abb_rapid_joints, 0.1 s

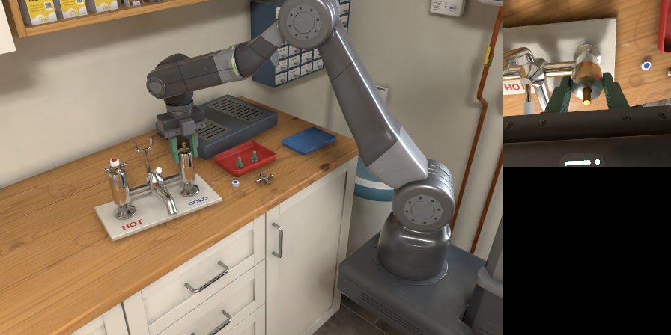R joints -28 43 65 0 72 39, 606 221 127, 0 0 -100, -19 -98 0, 42. Torso joints 484. Camera -264 785 708, 63 -58 -52, -68 -73 -2
MoveAbsJ [-28.3,43.3,65.0,0.1,71.8,39.1], vmax, fine, tool0;
g_MoveTo 42.1;
Set_torso [484.4];

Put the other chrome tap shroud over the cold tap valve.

MoveAbsJ [-28.3,43.3,65.1,0.2,71.6,39.0], vmax, fine, tool0;
g_MoveTo 62.1;
